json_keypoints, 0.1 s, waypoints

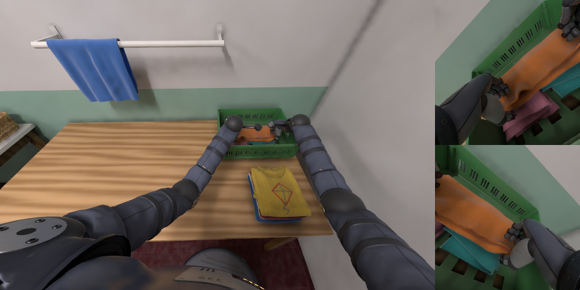R 746 -143 62, 7 3 -100, 97 23 7, 38, tips 15 20 124, 21 74 125, 4 73 125, -13 74 122, -28 76 109. L 689 64 62, 8 1 -100, -99 -14 -8, 40, tips 15 -20 124, 21 -74 125, 4 -74 125, -12 -75 122, -27 -76 109. Base. Head 14 48. Camera 127 19 616, 65 16 -74, 24 -97 0
{"right": {"points": [738.1, -146.5, 182.1, 718.2, -149.9, 60.3, 774.7, -136.5, 64.6], "thumb": [14.9, 20.3, 124.3], "index": [21.0, 73.7, 125.1], "middle": [3.9, 73.5, 125.2], "ring": [-12.7, 73.9, 122.1], "little": [-27.7, 75.7, 109.3]}, "left": {"points": [679.6, 62.8, 181.2, 659.9, 59.6, 59.2, 718.6, 68.1, 64.0], "thumb": [14.7, -19.6, 124.1], "index": [20.9, -74.3, 125.4], "middle": [3.7, -74.1, 125.1], "ring": [-12.3, -74.5, 121.8], "little": [-27.4, -76.1, 109.4]}, "base": [0.0, 0.0, 0.000], "head": [0.243, 0.839]}

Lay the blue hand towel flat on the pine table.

{"right": {"points": [736.3, -146.7, 186.1, 709.5, -151.8, 64.3, 776.0, -135.9, 68.3], "thumb": [14.9, 15.6, 124.3], "index": [21.0, 77.8, 125.1], "middle": [3.9, 78.0, 125.2], "ring": [-12.7, 78.4, 122.1], "little": [-27.8, 81.3, 109.3]}, "left": {"points": [677.9, 61.2, 184.7, 651.9, 57.9, 62.7, 719.3, 67.7, 67.2], "thumb": [14.7, -15.5, 124.1], "index": [21.1, -78.0, 125.3], "middle": [3.9, -77.8, 125.1], "ring": [-12.3, -78.2, 121.8], "little": [-27.5, -81.2, 109.4]}, "base": [0.0, 0.0, 0.001], "head": [0.240, 0.839]}
